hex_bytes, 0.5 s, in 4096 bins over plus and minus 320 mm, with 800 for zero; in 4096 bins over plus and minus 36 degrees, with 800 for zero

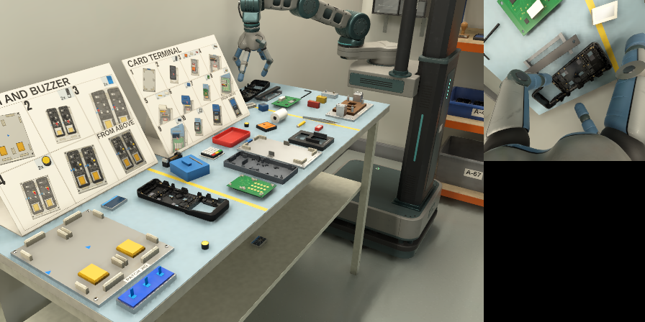R 40 492 1780, 3 100 9, -92 -1 38, 67, tips 0 -44 158, 124 0 138, 0 43 158, -124 0 138. Base. Camera 586, 0 44 90, 100 0 0

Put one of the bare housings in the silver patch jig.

80E81183D7F37FE74E78E8007F57FF800800800800800800800800800800800800
